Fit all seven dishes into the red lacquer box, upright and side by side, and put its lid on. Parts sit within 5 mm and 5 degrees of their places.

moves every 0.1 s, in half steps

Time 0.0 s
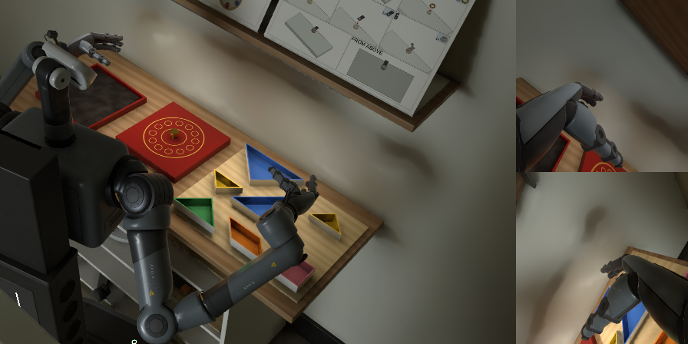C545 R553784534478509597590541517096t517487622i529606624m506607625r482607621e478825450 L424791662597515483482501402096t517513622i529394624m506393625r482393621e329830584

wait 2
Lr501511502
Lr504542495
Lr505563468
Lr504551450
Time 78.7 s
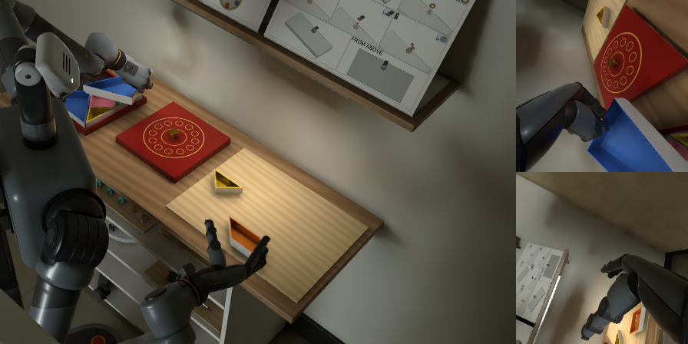C545 R515750455513486598595530491096t517487622i529606623m506607625r482607621e419812409 L441823662508583555405490529000t517462623i524448625m506449624r487458557e360723605

L396508574501468502500
L398508573501468502500
L399508575501468502500
L401510572501470502500
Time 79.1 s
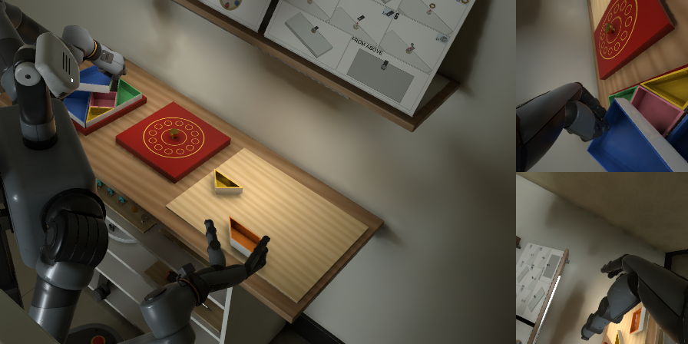C545 R515750455513487598595530491096t517487622i529606623m506607625r482607621e419812409 L419825679494583555401489506000t517462623i524448625m506449624r486457556e355724602

L409514566501474502500
L421516558501476502500
L441516544501482502500
L459514531501486502500
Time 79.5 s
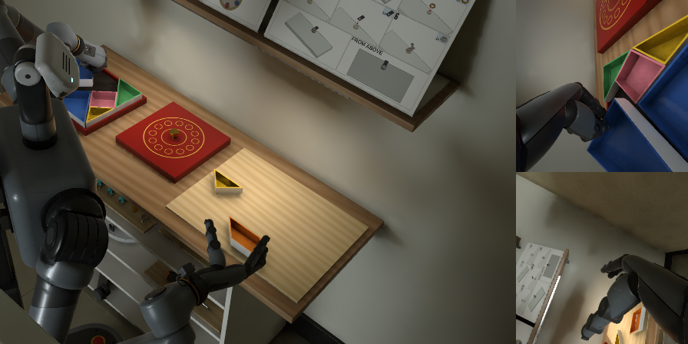C545 R515750455513487598595530491096t517487622i529606623m506607625r482607621e419811409 L403829690485583554401489490000t517462623i524448625m506449624r486457556e356727603

L477510518
L492506506500496500500
L497504499500498500500
L500498500i498524487m500515491
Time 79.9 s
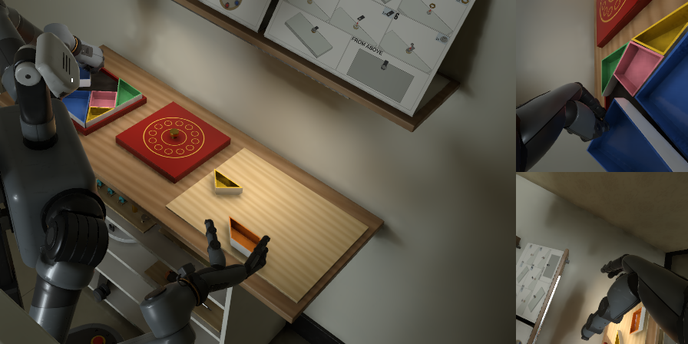C545 R515750455513487598595530491096t517487622i529606623m506607625r482607621e419811409 L401831691484583553401489488000t517462623i524448625m506449624r486457556e356729604

L499498498501500502500
hold
L502498499
L500500500
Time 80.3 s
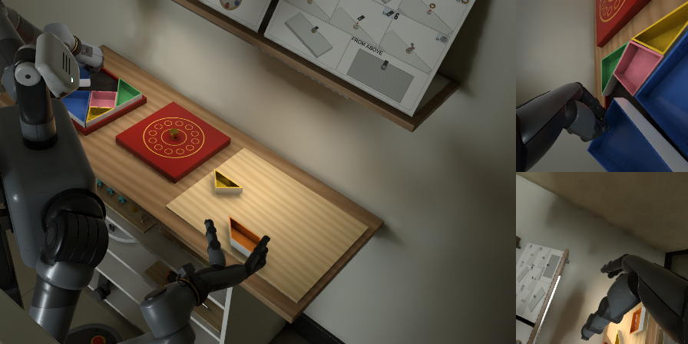C545 R515750455513487598595530491096t517487622i529606623m506607625r482607621e419811409 L401831691484583553401489488000t517462623i524448625m506449624r486457556e355729603

L501502502498502501500
L503504501498506501500
L506510504499510503500
L507516505496512502500
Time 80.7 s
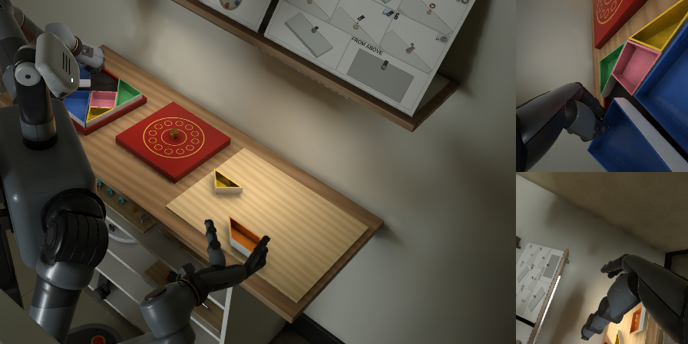C545 R515750455513486598595530491096t517487622i529606623m506607625r482607621e419812409 L401832692486583553401488493000t517462623i524448625m506449624r486457556e359728606

L505524502496512502500
L504528500498510501500
L503526501
L499524498
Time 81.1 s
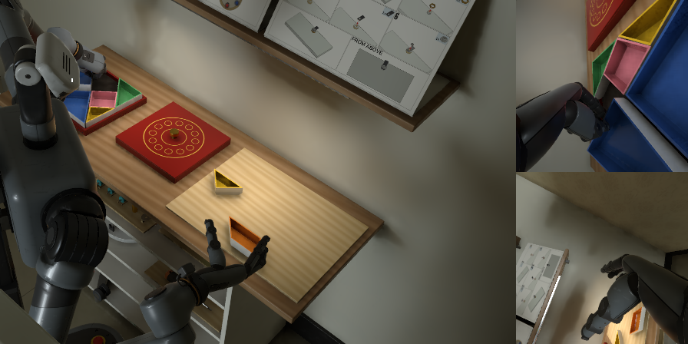C545 R515750455513487598595530491096t517487622i529606623m506607625r482607621e419812409 L402838693489584553401488499000t517462623i524448625m506449624r486457556e364730610

L501520497
L499516498
L499514498
L498512496
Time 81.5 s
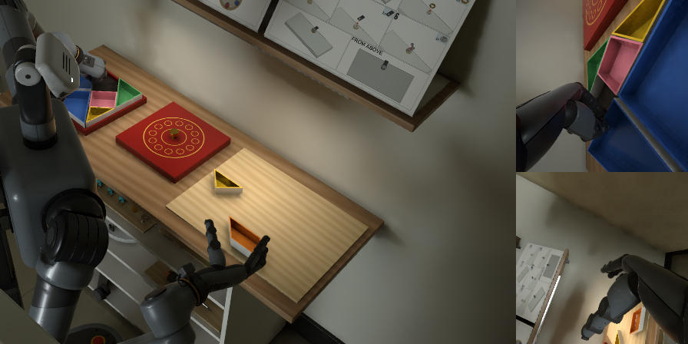C545 R515750455513487598595530491096t517487622i529606623m506607625r482607621e419811409 L402842692489584553401488499000t517462623i524448625m506449624r486457556e366732612

L499508498
L499504498
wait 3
Lt504471486i498519491m500511494
Lt501489496i499507497m500504498
Lt500501500i500499500m500499500
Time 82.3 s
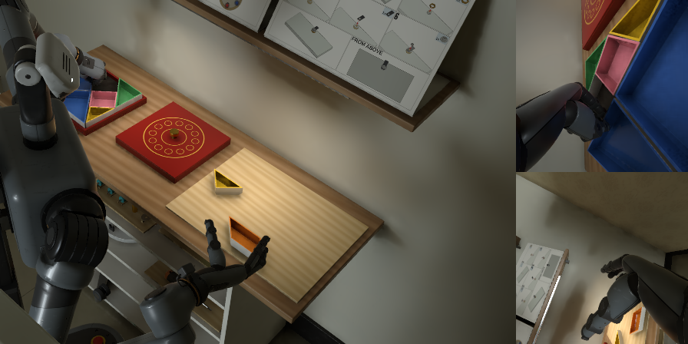C545 R515750455513487598595530491096t517487622i529606623m506607625r482607621e419811409 L402843692489584553401488499000t517462623i524447625m506449624r486457556e367732612

L500498500t500501500i500499500m500499500
Lt500501500i500498500m500498500
L500498500t500501500i500498500m500498500
L500494500t500505500i501493500m500493500r500501502
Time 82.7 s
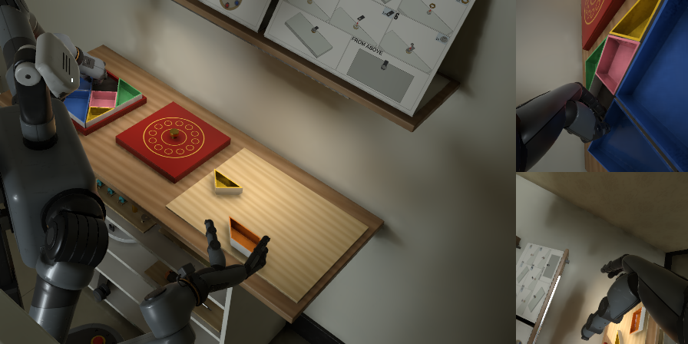C545 R515750455513487598595530491096t517487622i529606623m506607625r482607621e419812409 L402843692489584553401488499003t517465623i524444625m506446624r486457556e367732612

L502490499t500508500i501491499m500491500r500501505
L503480496t500505500i501493499r500501505
L504468494t500501500r500501505
L516460483497496499500i500499500m500498500r500501505
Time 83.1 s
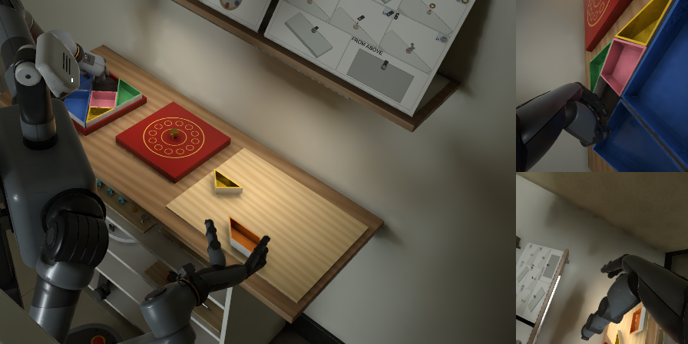C545 R515750455513487598595530491096t517487622i529606623m506607625r482607621e419812409 L403839692489584553401488499017t517471623i525436624m506438624r487458562e364730610

L529458473495494498500r500501505
L550462456492490497500
L562470444492486497500
L565480442491486495500
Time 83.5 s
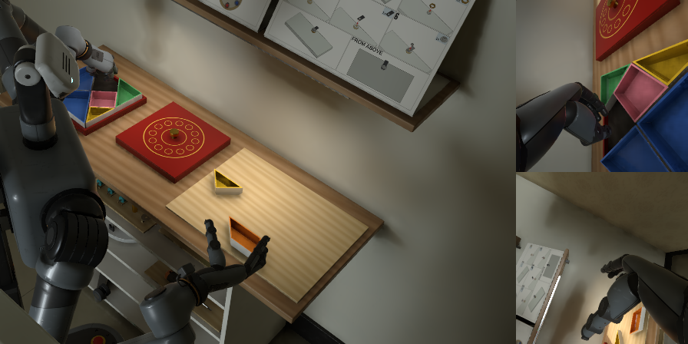C545 R515750455513486598595530491096t517487622i529606623m506607625r482607621e419812409 L412831683486587548401489492017t517470623i525436624m506437624r487459566e357727604

L560488445491488495500
L556492446492488497500e480522490
L566492439491486495500e492512497
L580492426488482494500e511500508
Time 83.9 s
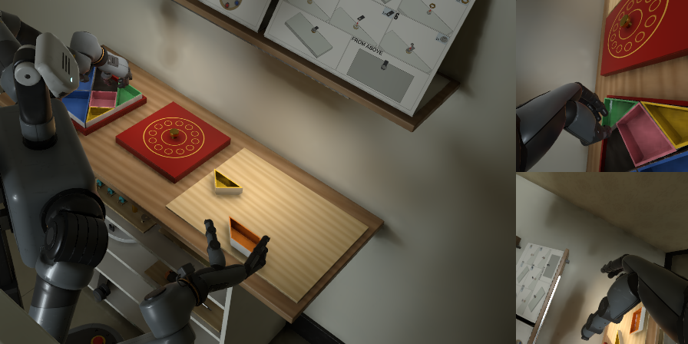C545 R514750455513487598595530491096t517487622i529606623m506607625r482607621e419811409 L425828670484590541402491482017t517470623i525436624m506437624r487459567e352732602

L593490416488480493500e527490518
L593492416489480492500e539486526
L595494417489480492500e549488532
L596498418487480491500e554496534
